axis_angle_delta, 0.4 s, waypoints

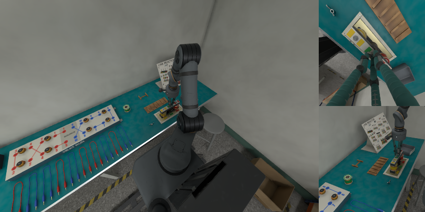R 411 -281 116, 1 0 -100, 100 0 1, 17. Camera 1 125 828, 50 -35 -79, -58 -82 0

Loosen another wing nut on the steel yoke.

position: 0.0 0.0 0.0; rotation: -0.02 0.01 1.00 24.3; gripper: 0.0
